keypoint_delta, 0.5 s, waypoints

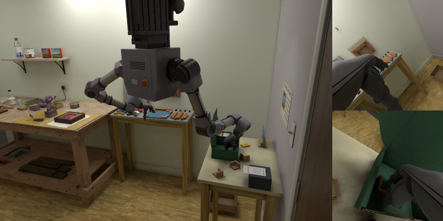R 406 775 1373, 17 98 -5, -81 17 56, 4, tips 15 32 124, 21 57 126, 5 45 62, -12 43 55, -28 40 51. L -163 638 1774, 15 97 21, -56 26 -79, 96, tips 15 12 123, 26 -105 124, 5 -106 125, -16 -106 122, -40 -102 103. Base. Camera 811, -1 32 95, 100 4 0

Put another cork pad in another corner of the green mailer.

R499495500505498497495500504t500495500i501507499m500498511r500498509l500497508 Li500500500m500500500 B500500500
